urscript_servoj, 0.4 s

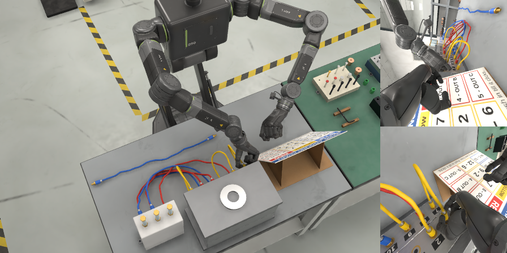R joints 103 11 -128 74 86 -33 -42, 624 -52 125, 66 -36 -66, -3 86 -50, 3, tips 20 34 106, 18 58 107, 6 45 63, -10 43 56, -22 42 51. L joints 91 47 -113 97 16 1 23, 570 107 159, 71 -18 -68, -1 97 -26, 12, tips 18 -28 106, 17 -66 108, 7 -43 74, -10 -40 66, -21 -39 60. Torso joints 340. Base. Camera 1173 -534 1745, -45 19 -87, 41 91 -1
servoj([1.7959, 0.1845, -2.2378, 1.2854, 1.5059, -0.5787, -0.7409]) # right
rq_move(247) # right
set_thumb([0.020, 0.034, 0.106]) # right
set_index([0.018, 0.058, 0.107]) # right
set_middle([0.006, 0.045, 0.063]) # right
set_ring([-0.010, 0.043, 0.056]) # right
set_little([-0.022, 0.042, 0.051]) # right
servoj([1.5894, 0.8138, -1.9796, 1.6977, 0.2723, 0.0114, 0.4091]) # left
rq_move(223) # left
set_thumb([0.018, -0.028, 0.106]) # left
set_index([0.017, -0.066, 0.108]) # left
set_middle([0.007, -0.043, 0.074]) # left
set_ring([-0.010, -0.040, 0.066]) # left
set_little([-0.021, -0.039, 0.060]) # left
set_torso([0.340])
set_base([0.000, 0.000, 0.0000])

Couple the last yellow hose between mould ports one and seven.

servoj([1.7864, 0.2026, -2.2048, 1.2956, 1.4744, -0.6025, -0.7362]) # right
rq_move(237) # right
set_thumb([0.021, 0.031, 0.107]) # right
set_index([0.018, 0.061, 0.108]) # right
set_middle([0.006, 0.044, 0.063]) # right
set_little([-0.021, 0.041, 0.052]) # right
servoj([1.5926, 0.8160, -1.9808, 1.7027, 0.2726, 0.0091, 0.4095]) # left
set_thumb([0.017, -0.027, 0.107]) # left
set_index([0.017, -0.066, 0.107]) # left
set_little([-0.021, -0.039, 0.059]) # left
set_base([0.000, 0.000, 0.0003])
